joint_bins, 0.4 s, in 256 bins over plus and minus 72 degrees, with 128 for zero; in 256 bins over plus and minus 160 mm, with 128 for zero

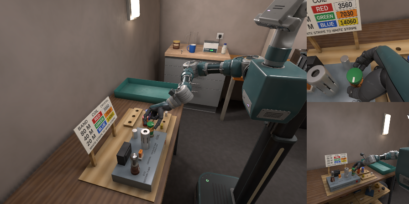R joints 73 28 -90 116 23 -71 134, 535 108 134, 22 64 -73, 93 -37 -4, 42, tips 15 18 125, 24 74 126, 6 75 125, -10 40 66, -21 39 60. Torso joints 671. Base. Camera 397 721 668, 17 -83 -54, -98 -20 0

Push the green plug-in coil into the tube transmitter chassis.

128 128 128 128 128 128 128 69 128 131 128 128 122 128 128 124 128 128 128 128 128 128 128 128 128 128 128
